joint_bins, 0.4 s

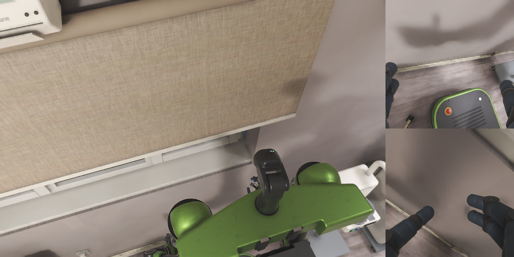R joints 18 -21 105 38 -82 8, 436 -217 920, 75 11 -65, 51 -73 46, 42, tips 0 -29 144, 12 30 146, -12 30 146. L joints 61 -11 70 41 -113 -5, 295 275 806, 54 -42 -73, -34 -90 26, 126, tips 0 75 145, 12 -74 147, -12 -74 147. Torso joints 792. Camera -248 267 2551, 58 -13 -80, -29 -96 -5

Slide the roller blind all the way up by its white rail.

51 114 176 68 164 190 92 128 119 131 128 134 130 128 134 130 128 128 128 128 128 128 255 128 128 128 128 128 128 128 128 128 128
